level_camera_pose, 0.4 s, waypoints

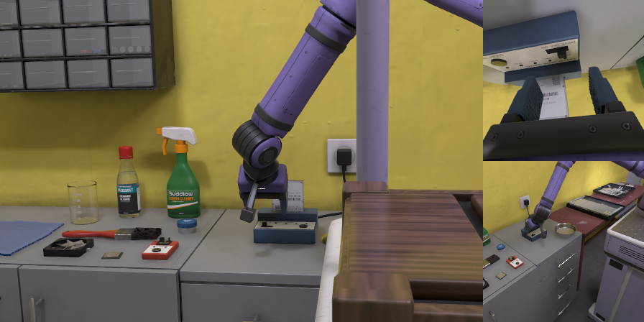R 44 333 1328, 11 78 61, -98 0 17, 63. Camera 413, -1 18 98, 100 3 0
R511583582511578561402500517063

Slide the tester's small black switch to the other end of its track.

R505585582510582556402500518000
